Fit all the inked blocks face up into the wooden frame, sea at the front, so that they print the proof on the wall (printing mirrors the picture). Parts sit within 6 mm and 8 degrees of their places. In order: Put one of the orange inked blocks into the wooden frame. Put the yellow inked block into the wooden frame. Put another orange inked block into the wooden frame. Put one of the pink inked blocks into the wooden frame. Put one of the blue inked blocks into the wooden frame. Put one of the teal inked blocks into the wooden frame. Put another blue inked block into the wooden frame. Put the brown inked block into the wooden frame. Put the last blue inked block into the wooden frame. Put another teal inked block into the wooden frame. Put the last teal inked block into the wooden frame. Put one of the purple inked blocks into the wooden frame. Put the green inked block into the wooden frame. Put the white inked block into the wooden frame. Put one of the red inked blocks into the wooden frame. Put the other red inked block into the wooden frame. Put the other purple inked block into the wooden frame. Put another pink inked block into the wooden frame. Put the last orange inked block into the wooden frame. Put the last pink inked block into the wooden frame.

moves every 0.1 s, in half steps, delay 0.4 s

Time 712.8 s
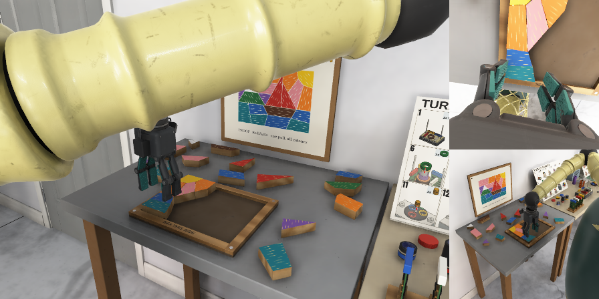C522 R460598424499600499566500424067e544499348

R528500530500592498500e496496507
R526500527499592498497e496494507
R524500527500592500500e497494505
R526498527500592500500e497494505
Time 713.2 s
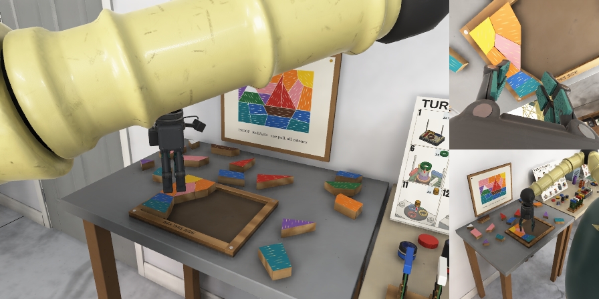C522 R468598432499600499492499400060e544498348

R526498527500592500500e497494505
R526500527500592498500e496494507
R524498527500592498500e496492507
R524498527500590500503e493492511
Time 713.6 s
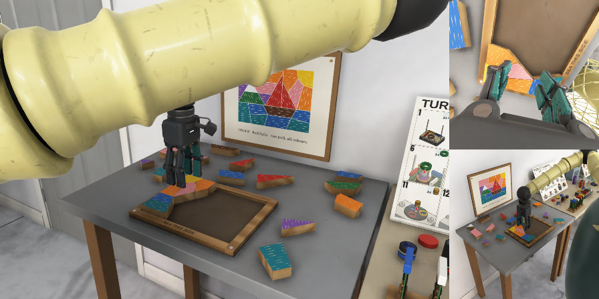C522 R473598437499600499435499424057e543497350

R526500527500590500500e494492509
R526500527500592498496e493490511
R526498527500592498500e493492513
R528498530500592500500e493492513
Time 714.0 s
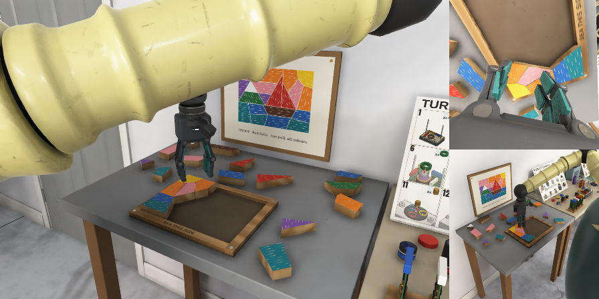C522 R479598443499600499401499484057e542495351

R528500530500592500500e493492513
R530500530500592500500e493492513
R531498532500592498500e493490513
R533498535500592498500e489490518
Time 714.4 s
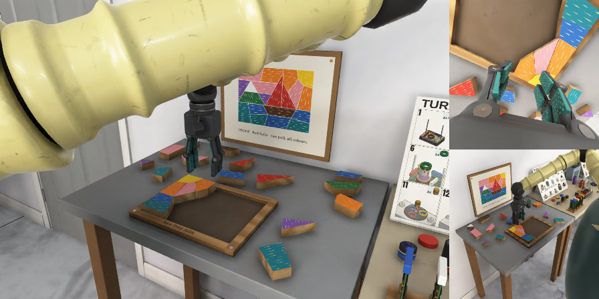C522 R485598449499600499414500552056e540493354

R533502535500586498500e489490520
R533504535500576498500e489492520
R531504532502564500500e492496517
R524506527502548500500e495502513
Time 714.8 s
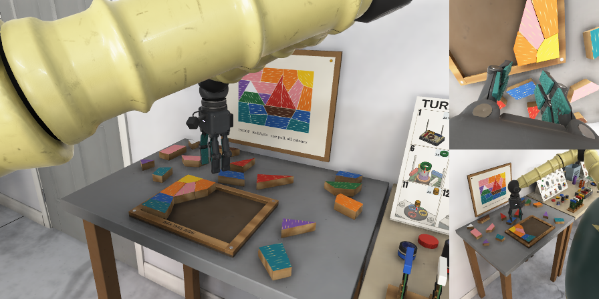C522 R493598457499600499478501597056e538492358

R517508516500530498500
R508508508500514498500
R505504505
R501502502500502500500
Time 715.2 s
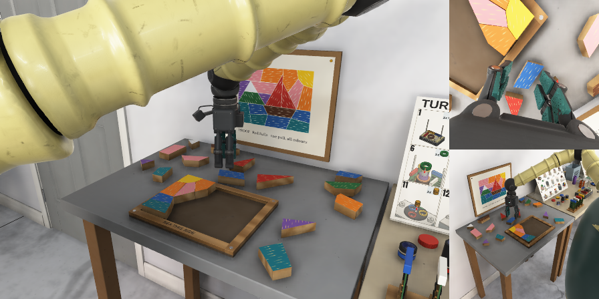C522 R499599464499600499523501597056e536491362

hold
hold
hold
R500506498
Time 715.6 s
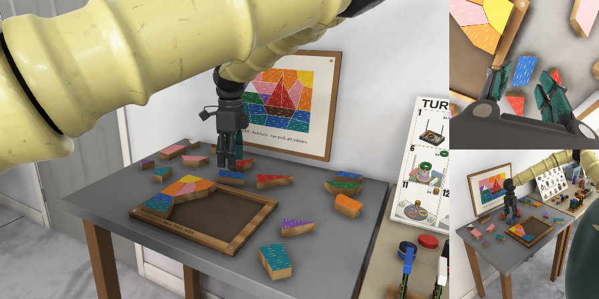C522 R501601466499600499533501594056e536491363

R501516496
R500528498
R500536498500502500500e505520505
R500534498
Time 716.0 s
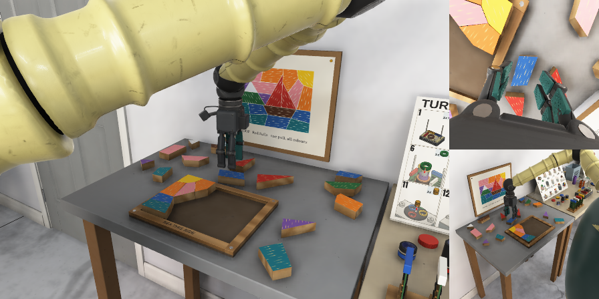C522 R501601465500600499533501594056e536491363

R500526500
R500518500
R498512500
R498506501
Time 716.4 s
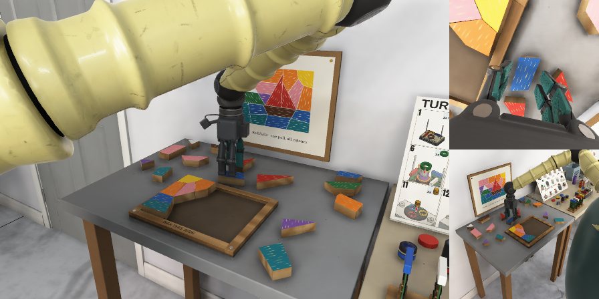C522 R501608465499600499534501594056e536495364

R500502502502500500478
hold
hold
R498498500
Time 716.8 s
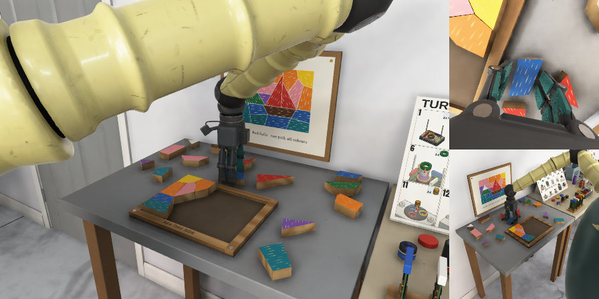C522 R501611465499600499534501594056e536496366

hold
hold
R498500500500500500494
hold
